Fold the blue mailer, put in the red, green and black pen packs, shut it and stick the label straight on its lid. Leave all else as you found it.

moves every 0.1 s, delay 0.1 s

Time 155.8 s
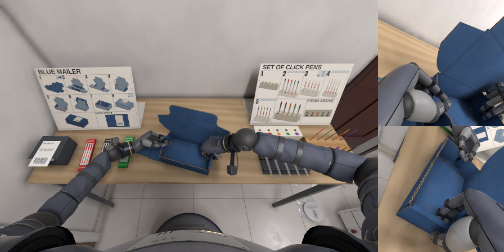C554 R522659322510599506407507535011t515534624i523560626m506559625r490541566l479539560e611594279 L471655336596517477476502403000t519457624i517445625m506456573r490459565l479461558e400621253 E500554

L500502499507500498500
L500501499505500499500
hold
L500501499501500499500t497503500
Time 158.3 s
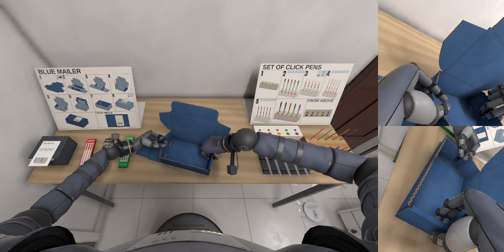C554 R522658322510599506407507535012t515533625i524560625m506561625r490541566l479539560e611594279 L471655337595517475477492403000t515462624i517447625m506457574r490460566l479461559e396619254 E500554

Ri499499500 L501507498i498492502
L501508498497500501500
L501508498496501501500
Li498492501m500500501
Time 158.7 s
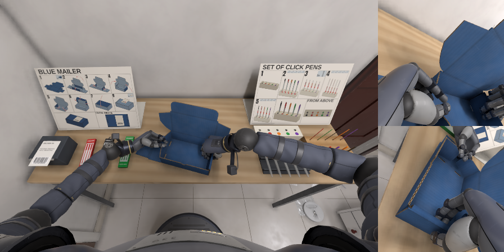C554 R522658322510599506407507535012t515533624i524560625m507560625r490541566l479539560e611594279 L471655337595518475477491403000t515462624i516447625m507457574r490460566l479461559e396618255 E500554

L502508498
Li497490501
Li497488502
R500505500499499496500 L502508498498500500500m499500501
R499514499496499489500 L502509498t495506501i497486503
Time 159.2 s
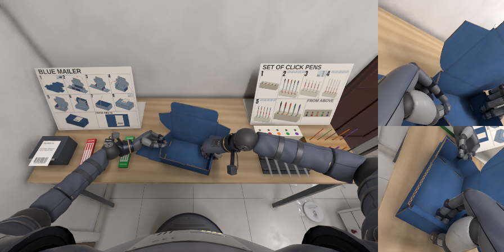C554 R522658322510599506407507535012t515533625i523560625m507560625r490541566l479539560e611594279 L471655337595518475476490403000t516462624i517449624m507456574r490460566l479461559e396618255 E500554

R499516499495499488500t501513496i499494498m499494498r500500499l500501499 L502510498497500500500
R500512499t502526489i498488495m499489495r500500498l500500497 Lt494507501i496485503
R502510499498500498500t504536482i497484493m499486492r500501498l501500497 Lt494507501
R503509499i498487494m499488493r500501498l501501497 L502510499498501501500i496484503
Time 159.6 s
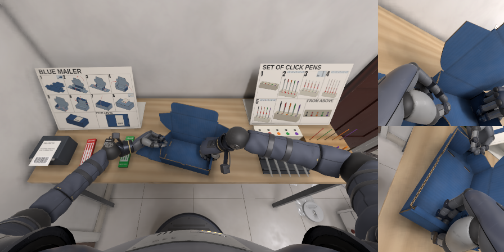C554 R522661322522598503408520533007t515534624i523556624m506557624r490541562l479539559e606596284 L471655337595517475477489403000t516461624i517448624m506456574r490460566l479461559e396618255 E500554

R504509499i499490496m500490495r500501498l501501497 Li496483504
R504509499r500501498 Lt493507501
Rr500501498l500500498 Li496483503m501501501
Ri497488495r500500498l500500498
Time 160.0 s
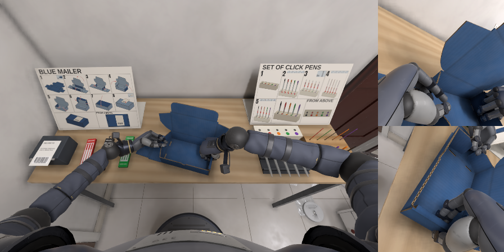C554 R522662322522597502408520533004t515537623i523555624m507556623r490543559l479540555e606596284 L471655337595518475476489403000t516461624i516445626m506456574r490460566l479461559e396618256 E500554

hold
Rr500500498l500501498
R503509499 Lt492508502i496483503
R503511499499500500500t504528487i499491496m498491496l500501498 Lm500501500
R504513500500500502500t504524490i500492497m498493497 Lt492508501i496483503
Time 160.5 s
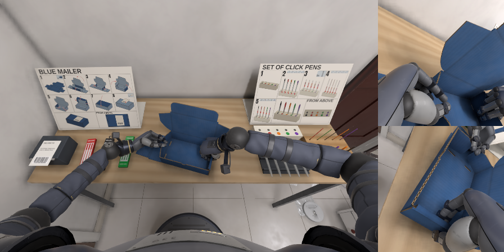C554 R522662322522598502408520533004t514537623i522555624m507556623r490543556l478541552e606596284 L470655337595518475476489403000t516461624i516446625m507457575r490460566l479461559e396618256 E500554

R504515500500500504500t503520493i500494498l500501499 Li496484502
R504515500t503518493i500495498m499495498 Lt492508500m499501500
Rt503517494i499496499
Rt503517494m500497499 Lt491509501
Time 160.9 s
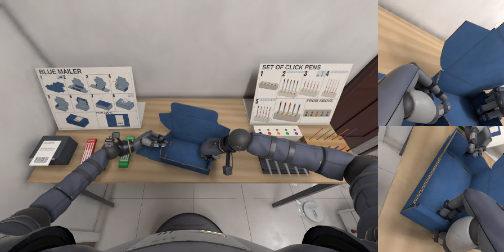C554 R522662322517598504407515533004t514536624i523554623m506555622r490544555l478542551e608596283 L470655337595518475476489403000t516460624i516444626m506457574r490460566l479461559e396618256 E500554

R500501503500500500500 L501502503500500500500t491510501
Lm500500501
Rm500496499 Li496486501
Lt496506501i497488501
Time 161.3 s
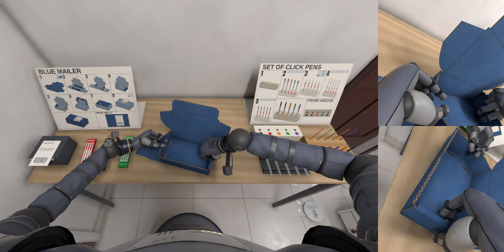C554 R522662321518598504407515533005t515535624i522555624m506555622r490544555l478542551e608596282 L470654337595519475477490403000t512465625i516442626m506457574r490460566l479461559e395618255 E500554

Lt497505501
Lt497504501i497489502
R501507503500500502500t502516495i500497499m500497499 L503508499498501500500t498503500
R503518503500501505500 L505512497497501499500i497490501
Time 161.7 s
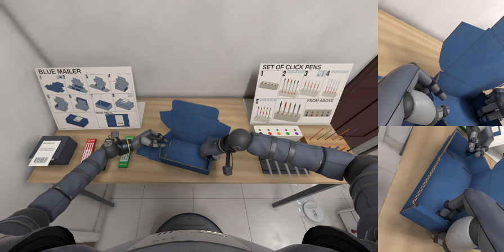C554 R522662322518598504407515533005t515535624i522555624m506555623r490544556l478542551e608596282 L470654337595518475477490403001t512465625i516442626m506457575r490460566l479461559e395618255 E500554

R505524503500501506500 L505516496496501499500t498503500i497491501
R506524503499501504500 Lt498504501i497492501m501500500
Rt502519494 L504515500
L504514501i497492501m500499500
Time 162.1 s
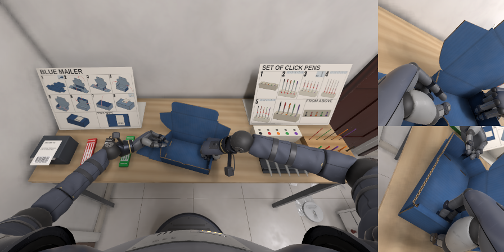C554 R521663324512599508406509533007t515531625i523552623m506553622r490543553l478542551e609597282 L471655338595517474476489404000t516461624i516442626m506457575r490460566l479461559e397619257 E500554

Li497491501m500499500
Lt493506500
hold
Lt492506500
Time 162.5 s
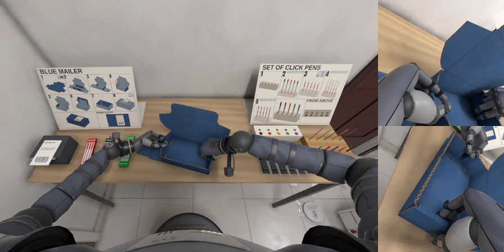C554 R521664324513599508406509533007t515531625i523552623m506553622r490543553l478542551e609597281 L471655338595517474476489404000t518461624i516446625m507456574r490460566l479461559e397619257 E500554

Lt491507501
Li497487502
R507515501497501504500t502518494i500501500m500501501r499500503l500500501 L503505500t490507501m499500500
R506505500497502505500t501511497i501505501m500505502r500498507 L502493499i496487503
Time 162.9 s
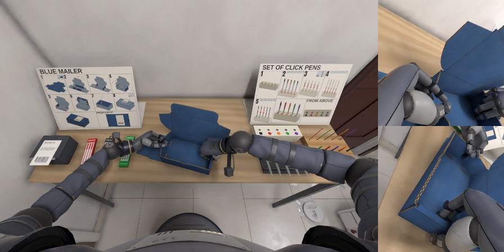C554 R522664324513599508406509533007t515531625i523552623m506553622r490543553l478542551e609597281 L471655337595517474476489404000t517461624i516446625m507456574r490460566l479461559e397619257 E500554

R506495499498501507500t500504499i501508502m500508503r500497511l501498505 L499480498499502501500t491518501i495477501
R507486500500499509500t501500499i501509502m500508502l501497507 L493469496503504503500t495524500i496477498
R505485499501498508500t501503500i500499502m500498502r500498509l501498507 L488471496508506505500t500520499i499491498
R501491499t500501500i500497501m500497501 L490485497511509507500t506504500i501503499
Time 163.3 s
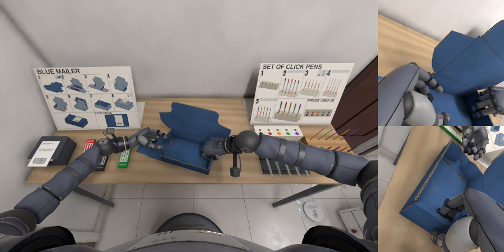C555 R522659321505600508405502532013t515533624i524560625m506561625r490540563l478539557e612594277 L468646334593522471473490404026t508480625i513421626m506456574r490460566l479461559e390614253 E500554

Rt500500501i500495500m500495500 L493498500512510508500t507495500i502510500e496492512
R500500502t500499500i500493499m500494499 L495503502513511509500t505492500
R504501505499498501500 L497504501513511509500
R509501511500494501500t500504499i500498500m500499500 L497503500513511509500t501498500
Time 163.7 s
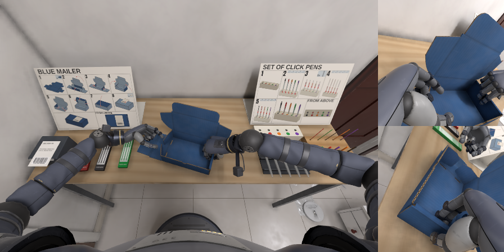C555 R523658321503600508405500531008t515532625i524555626m506555626r490540566l479539559e614593276 L465645334585539463459503409021t514478624i515429626m506456574r490460566l479461559e387610257 E500554

R513501516500491500500t501517495i499497498m500497497r500501499l500500499 L497503499513510509500t501499500
R514501519500491500500t503528490i498492496m499492495r500500497l501500497 L496504500513510509500
R514501519500491500500t504532486i496486493m499486492 L496504500513511509500
R514501518500491500500r500500497 L497504500513511509500
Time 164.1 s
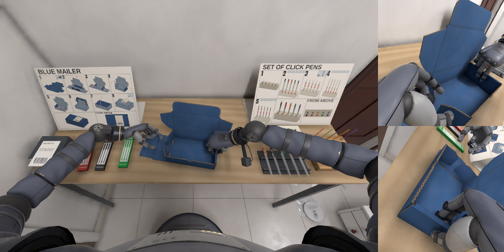C554 R528658328501600508402500519004t515536624i524555625m506555625r490540564l479539558e614589279 L463647334573556461445513418019t515477624i515429626m506456574r490460566l479461559e387609261 E500554

R514500518500491500500i496484493m498485492r500500497l501500498 L497504499513510509500
R513500518500490500500l500500498 L497503499513510509500
R510500515500492500500m498485492r500500497l500500498 L497503500513510509500
Rr500500497l500500498 L496504500513511509500
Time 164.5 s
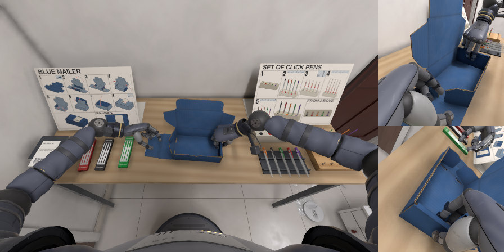C554 R533658336500600508400499505003t513536624i521555625m501554625r491540561l479539555e613587282 L461649333558573463431520431019t515476624i515429626m506456574r490460566l479461559e386607264 E500554

L496504499513511509500
R500500499t504529487r499501498l500501498 L497504498513510509500
L497503498513510509500
L497503498513510509500
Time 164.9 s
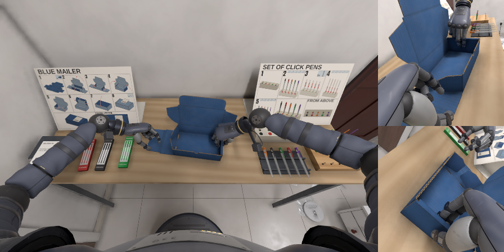C554 R534658337500600508400499504004t515536624i521555626m504554625r490540558l479540553e613587283 L459651333542586471418522446019t515476624i515429626m506456574r490460566l479461559e386605266 E500554

Rt503529487i499483492m501487493r500501499l500501499 L497504498512510509500e496493504
L497505498512510509500
L496504499513511509500
Rt501529487i496484493r500501499l500501499 L497504498513511509500
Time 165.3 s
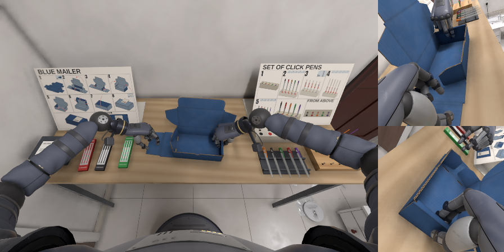C554 R534658337500600508400499504004t516536624i524554625m507554625r490541557l478541552e613587282 L457654333526595482409519463019t515476624i515429626m506456574r490460566l479461559e384603267 E500554

L497504498513510509500
L497505498513510509500
L497504498510508507500
L499501499505504503500
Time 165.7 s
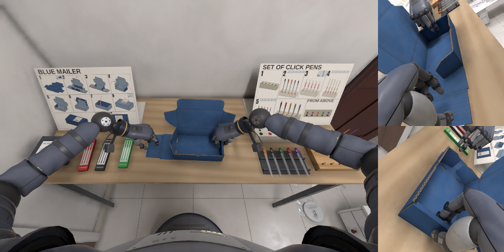C554 R534658337500600508400499504004t515536624i522554625m507554625r490542556l478542551e613587282 L455656333512599498403511481019t515476624i515429626m506456574r490460566l479461559e383601267 E500554

hold
L500500500
hold
L510504502503501499500
L528509505508504497500
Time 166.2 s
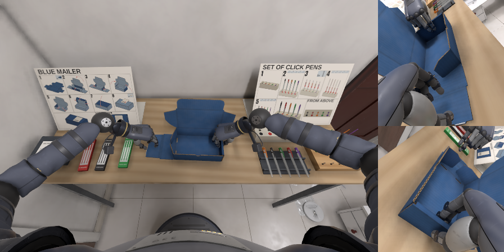C554 R534658337500600508400499504004t515536624i522554625m507554625r490542556l478542551e613587282 L455656333511599501402511483019t515477624i515429626m506456574r490460566l479461559e382601267 E500554

L538511506510505496500
L538507504508503497500
L534503501506501498500
L532501499504500499500
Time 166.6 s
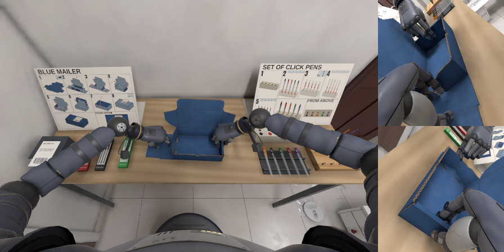C554 R534658337500600508400499504004t515536624i522555625m507554625r490542556l478542551e612587282 L470659335516598512402517490019t515476624i515429625m506456574r490460566l479461559e389607269 E500554

L515500499504500500500
L487499502506499501500
L471500508508498501500
L473500519510498501500
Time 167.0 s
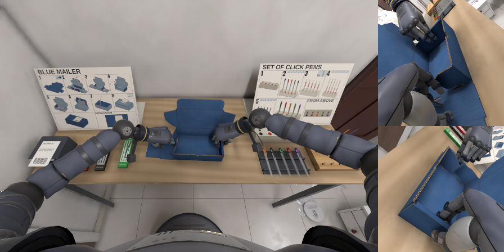C554 R534658337500600508400499504004t515536624i522554625m507554625r490542556l478542551e612587282 L471659336515597519402517490019t515476624i515429625m506456574r490460566l479461559e391609268 E500554

L489500522510499501500
Rm498485492r500501500 L509500517509499501500
L525500509506499500500
L532500502504499500500
